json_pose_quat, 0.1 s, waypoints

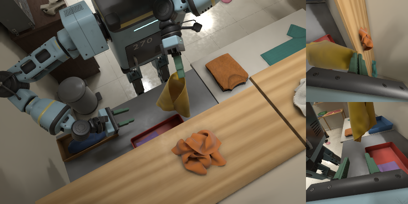R 310 -247 254, 1 91 -42, 100 -1 1, 45. L 354 -24 483, 83 -18 -53, 38 -51 77, 2. Base. Camera 610 -234 1045, -35 13 -93, 47 88 -6
{"right": {"position": [0.310, -0.247, 0.254], "rotation": [0.378, -0.597, -0.594, -0.385], "gripper": 0.045}, "left": {"position": [0.354, -0.024, 0.483], "rotation": [0.305, 0.782, 0.392, 0.378], "gripper": 0.002}, "base": [0.000, 0.000, 0.000]}

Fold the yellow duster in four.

{"right": {"position": [0.311, -0.251, 0.254], "rotation": [0.376, -0.598, -0.594, -0.384]}, "left": {"position": [0.357, -0.027, 0.486], "rotation": [0.381, 0.785, 0.315, 0.374], "gripper": 0.003}}
